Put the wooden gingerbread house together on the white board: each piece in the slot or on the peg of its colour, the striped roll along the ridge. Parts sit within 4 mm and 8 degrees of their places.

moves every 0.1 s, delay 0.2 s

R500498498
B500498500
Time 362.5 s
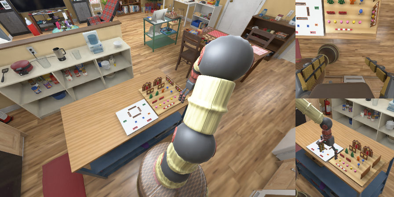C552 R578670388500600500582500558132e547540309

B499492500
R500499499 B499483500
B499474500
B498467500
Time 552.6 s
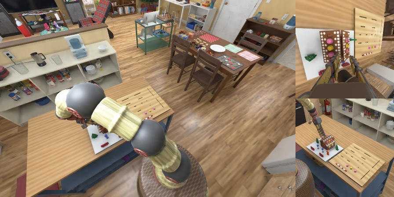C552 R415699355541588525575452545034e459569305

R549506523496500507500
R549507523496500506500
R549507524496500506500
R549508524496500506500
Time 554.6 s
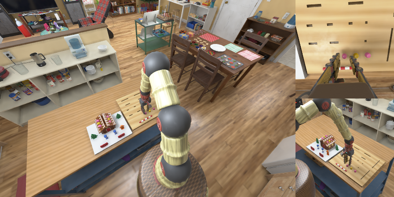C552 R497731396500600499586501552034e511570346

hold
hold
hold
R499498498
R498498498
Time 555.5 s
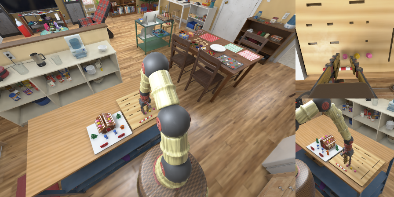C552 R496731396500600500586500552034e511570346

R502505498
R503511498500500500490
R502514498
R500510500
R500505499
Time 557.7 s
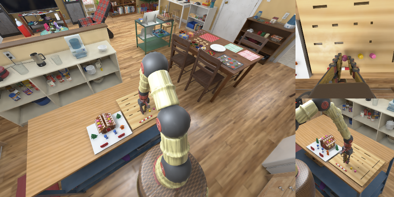C552 R489726394495600496585507552019e509567343

R451477488493500511500
R450479488493500512500
R450480487493500512500
R449481486493500512500
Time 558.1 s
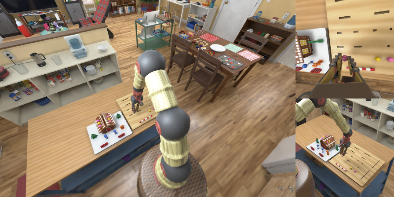C552 R469717389480597488583523550019e505564340

R449481487493500512500
R449484487493500511500
R449486487494500511500
R451490486494500511500
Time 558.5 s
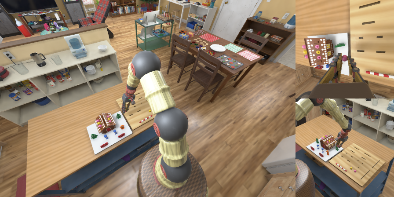C552 R448709384466591478578541547019e499565339

R455494486494500511500
R463500487496500508500
R472505489497501505500
R483508492
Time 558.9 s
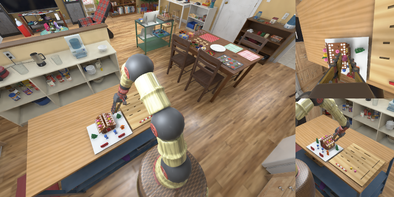C552 R430706380455585472572553544019e495568339

R492508495
R498505497500500501500
hold
hold
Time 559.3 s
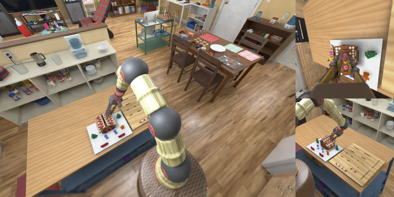C552 R421709376451582470570557542019e491572339

hold
R501498500
hold
R502498501
hold
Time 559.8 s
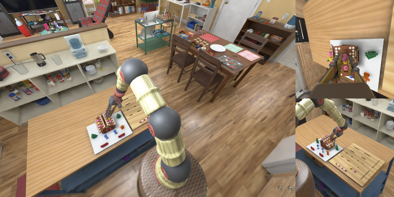C552 R421710376451582470570558542019e490572340

hold
hold
R501499500
R500499500500499500500
R500500500
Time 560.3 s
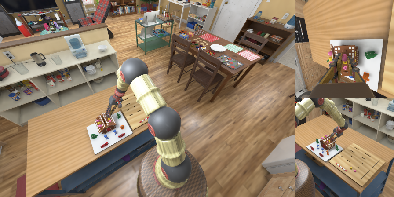C552 R421710377451582470570558542019e490572340

R500501499
R500501498
R499501498
R499501498
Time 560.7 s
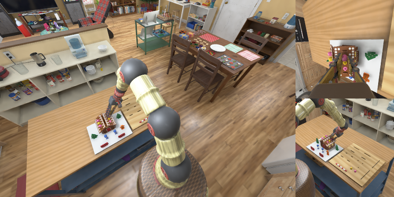C552 R420711377451582469570558543019e490573340

R499502498
R498503498
R498504497
hold
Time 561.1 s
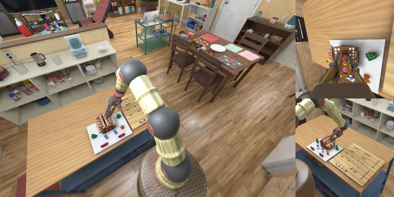C552 R419712376451582469570558543019e489574340

hold
hold
hold
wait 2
R501499499
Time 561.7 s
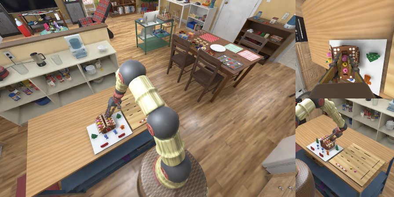C552 R419713376451582469570558543019e488575341

hold
hold
R502499499500500500512
hold
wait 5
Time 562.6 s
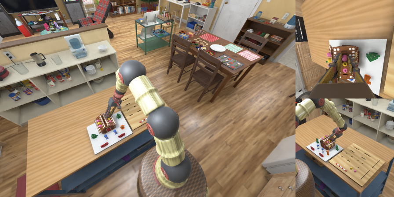C552 R419713375451582469570558543024e488575341

hold
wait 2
R504492502
R510486505
R522482509501500499500
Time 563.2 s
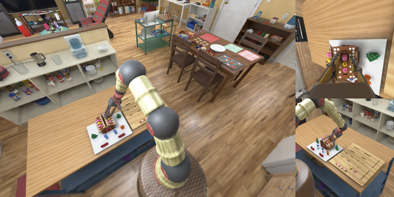C552 R419713375451582469570557543031e488575341

R533482513503500497503
R544487516504500494500
R551495516505500492500
R553502516505500491500
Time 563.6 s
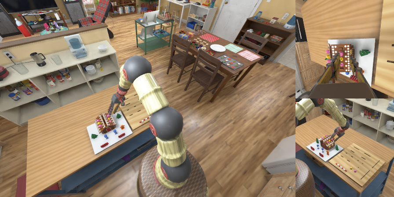C552 R429707380454584472571554544031e494570339

R553505516506500490500
R553508515506500489500
R554509514506499490500
R554509514506499490500
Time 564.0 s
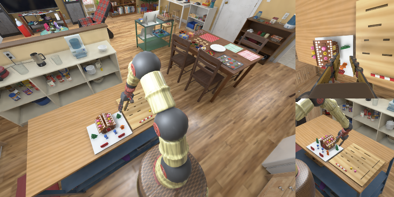C552 R451708387465591479578541548034e502565339

R554510514506500490500
R553512514506500489500
R552513514506500489500
R551514513506500490500
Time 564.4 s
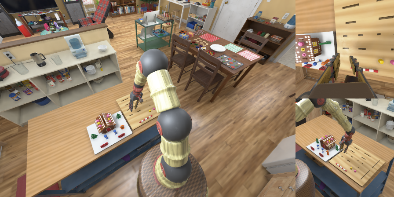C552 R476713394479597487582525551034e510564340

R551516513506500490500
R548518512506500490500
R543520511506500490500
R533521508505500492500
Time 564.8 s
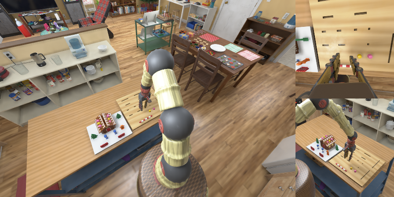C552 R494719399491599494585511552034e515565342

R523520505503500495500
R513516502
R506512500
R501506499501500499500
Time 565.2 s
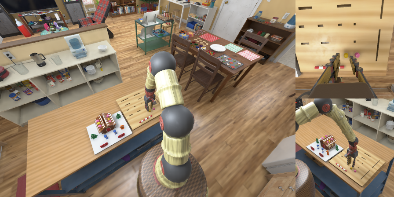C552 R507729402499600499585501552034e518571348

hold
hold
R500498498
hold
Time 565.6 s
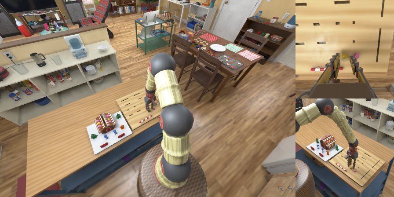C552 R508731402500600499585500552034e518572349

hold
hold
R499498498
hold
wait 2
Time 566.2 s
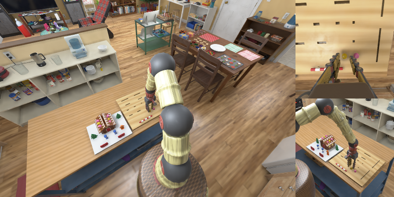C552 R508731402500600500585500552034e518572348

R500506498
R500512498500499500490
R500514498
R500510500
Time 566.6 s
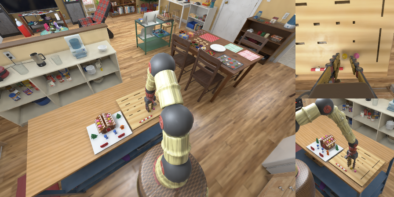C552 R507732402500600500585500552034e518573349

R500505498
R500501498
Re496498508
R500498498500500500473
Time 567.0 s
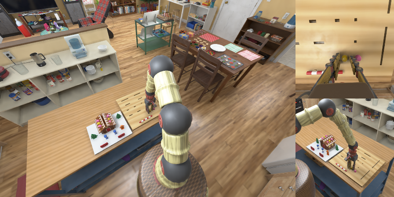C552 R508737402500600499585500553033e517577351

hold
hold
hold
hold
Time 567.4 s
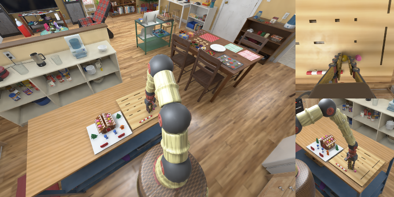C552 R508737402500600499585500553020e517576352

hold
hold
hold
R498492499
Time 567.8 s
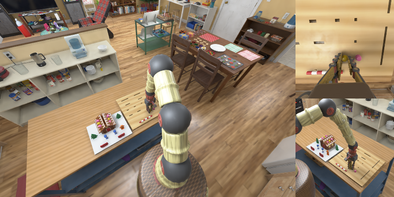C552 R508737402500600499585500553019e517576352

R495484497
R485475494499500503500
R474471489497500505500
R464470486495500507500
R457473484494500509500
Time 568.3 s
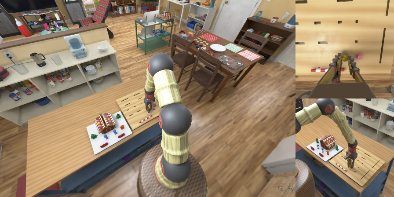C552 R505732401499600499585502553019e516572349

R454476483494501510500
R452478482494500510500
R452480482494500510500
R452481482494500510500
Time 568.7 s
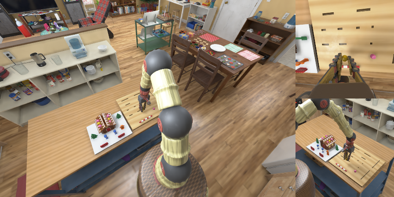C552 R488721395488599492584515552019e512566343

R452482482494500511500
R452483481494500511500
R452484481494500510500
R451485481494500510500
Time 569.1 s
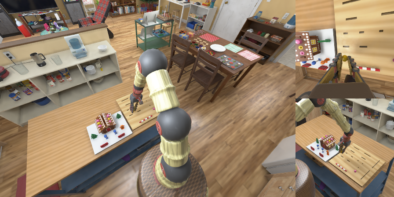C552 R465712387473595483581532550019e506563339

R451487481494500510500
R451489481494500510500
R454492481494500510500
R458496482495500509500
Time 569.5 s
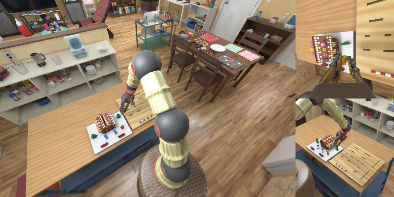C552 R447708380463590476576544547019e501564337

R466501484496501507500
R473505487498501505500
R483507492
R492508494
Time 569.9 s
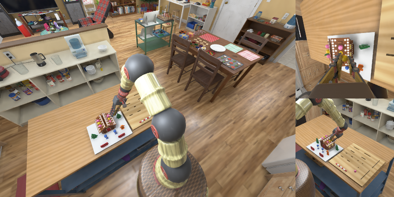C552 R429706373453583470571556543019e495567337

R498504497
Re494503508
hold
hold
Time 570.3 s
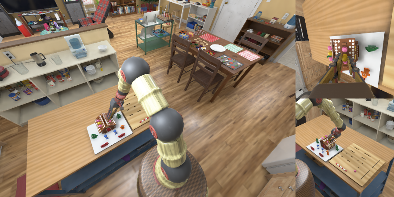C552 R424710371451582470570558543019e492569337

R501500500499499500500
R500501500
R500502500
R500501499
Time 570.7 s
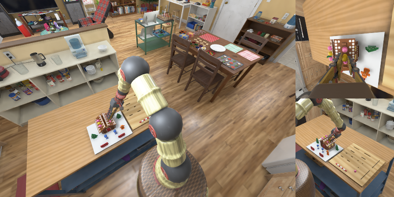C552 R424710371451582469569558543019e491570338

R500501498
R499501498
R499501498
R499502498
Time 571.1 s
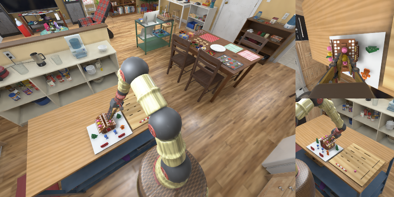C552 R423711371451582469569558543019e490571338

R498503498
R498504497
hold
hold
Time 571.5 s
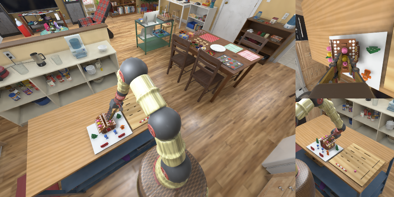C552 R422713370451582469569558543019e489572339

hold
R501499499500500500512
hold
hold
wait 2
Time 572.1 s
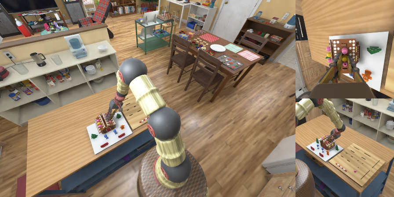C552 R422713370451582469569558543019e489572339

hold
hold
hold
hold
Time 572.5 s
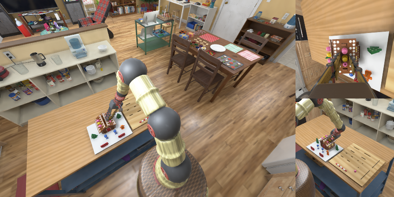C552 R422713370451582469569558543031e489572339

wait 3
R502498501
hold
hold
R502499499
hold
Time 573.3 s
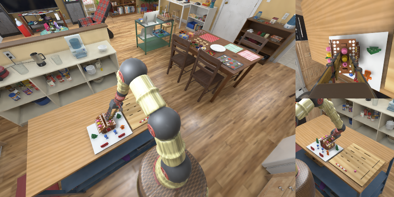C552 R422713370451582469569558543031e489572339

R502497500
R505492502
R510487505
R520483510501500498500
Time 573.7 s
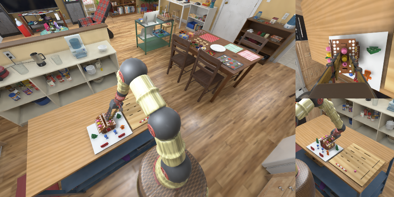C552 R423713370451582469569558543031e490572339

R531482514502500497503
R542487518503500495500
R549495519504500493500
R551500521505500492500
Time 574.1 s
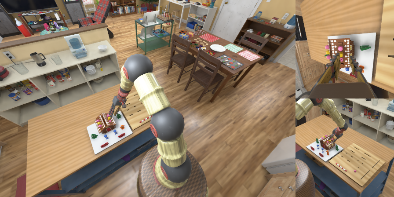C552 R432707375454584471571555544031e495567338

R551503521506500491500
R550504520506500491500
R550506519505500491500
R551507520505500491500
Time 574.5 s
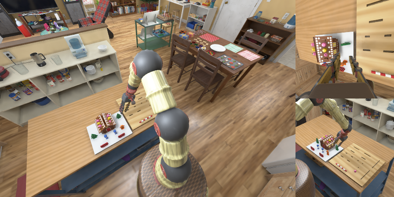C552 R453708383463590477577543547031e503563338

R551509520506500491500
R551509520506500490500
R551510518506500490500
R550510519506499491500
